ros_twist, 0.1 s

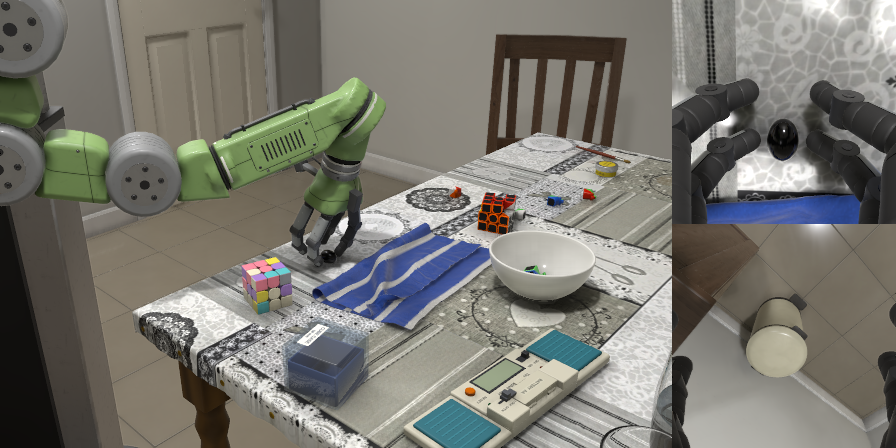R 634 2 178, 0 0 -100, 0 100 0, 126, tips 18 -74 147, 18 74 147, -18 74 147, -18 -74 147. L -82 555 22, -19 -20 -96, -72 70 0, 31, tips 18 23 147, 18 -24 147, -18 -24 147, -18 24 147. Camera 924 560 517, -91 2 -41, 3 100 -1

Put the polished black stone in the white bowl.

right_twist: {linear: {x: 0.000, y: 0.000, z: 0.000}, angular: {x: 0.00, y: 0.00, z: 0.00}}
right_gripper: {position: 0.126}
right_thumb: {thumb_x: 0.000, thumb_y: 0.000, thumb_z: 0.000}
right_index: {index_x: 0.000, index_y: 0.000, index_z: 0.000}
right_middle: {middle_x: 0.000, middle_y: 0.000, middle_z: 0.000}
right_ring: {ring_x: 0.000, ring_y: 0.000, ring_z: 0.000}
left_twist: {linear: {x: 0.000, y: 0.000, z: 0.000}, angular: {x: 0.00, y: 0.00, z: 0.00}}
left_gripper: {position: 0.023}
left_thumb: {thumb_x: 0.000, thumb_y: -0.019, thumb_z: 0.000}
left_index: {index_x: 0.000, index_y: 0.017, index_z: 0.000}
left_middle: {middle_x: 0.000, middle_y: 0.022, middle_z: 0.000}
left_ring: {ring_x: 0.000, ring_y: -0.019, ring_z: 0.000}
